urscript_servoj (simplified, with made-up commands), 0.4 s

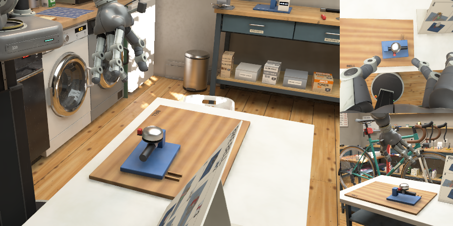R joints -51 11 -46 132 26 18 51, 554 61 1131, 45 5 -89, 22 -97 5, 84, tips 0 -55 175, 30 124 157, 0 52 178, -30 125 157. Torso joints 889. Camera 1243 -713 1478, -53 74 -42, 80 60 4
servoj([-0.8861, 0.1845, -0.8086, 2.3110, 0.4510, 0.3103, 0.8935])
rq_move(114)
set_thumb([0.000, -0.055, 0.175])
set_index([0.030, 0.124, 0.157])
set_middle([0.000, 0.052, 0.178])
set_ring([-0.030, 0.125, 0.157])
set_torso([0.889])

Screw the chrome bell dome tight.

halt
